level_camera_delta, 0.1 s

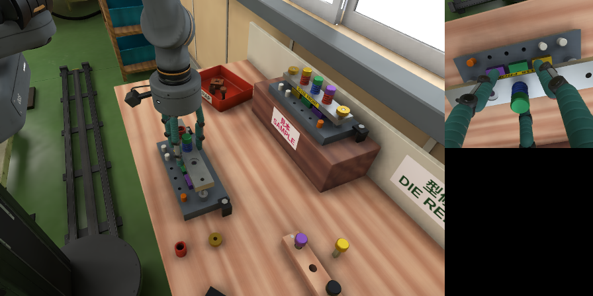R -91 479 478, -1 100 0, -80 -1 60, 63. Base. Camera 580, 1 70 71, 100 -1 0

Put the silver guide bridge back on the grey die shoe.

R499499500500500499487 B500500500
